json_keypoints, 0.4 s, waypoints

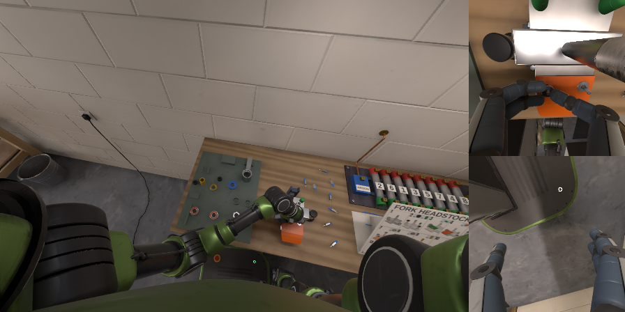R 32 -207 538, 8 -3 -100, 95 -29 9, 126, tips 0 -75 146, 12 74 147, -12 74 147. L 305 -215 891, -1 -6 -100, -19 -98 6, 6, tips 0 13 129, 12 -10 131, -12 -10 131. Base. Camera 100 4 1726, 53 5 -84, 8 -100 0
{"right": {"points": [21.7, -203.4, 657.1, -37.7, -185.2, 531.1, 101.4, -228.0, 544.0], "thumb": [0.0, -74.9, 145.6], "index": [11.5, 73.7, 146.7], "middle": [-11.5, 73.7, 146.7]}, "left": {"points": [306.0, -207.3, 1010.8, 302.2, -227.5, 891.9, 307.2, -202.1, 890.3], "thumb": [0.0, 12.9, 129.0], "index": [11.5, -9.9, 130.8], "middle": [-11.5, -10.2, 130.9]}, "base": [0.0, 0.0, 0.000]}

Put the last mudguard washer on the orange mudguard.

{"right": {"points": [21.6, -203.6, 657.1, -37.8, -185.2, 531.1, 101.3, -228.1, 544.0], "thumb": [0.0, -74.8, 145.6]}, "left": {"points": [305.6, -207.1, 998.3, 302.3, -224.6, 879.2, 306.2, -204.6, 877.9], "thumb": [0.0, 7.0, 125.9], "index": [11.5, -6.0, 128.7], "middle": [-11.5, -6.5, 128.9]}}
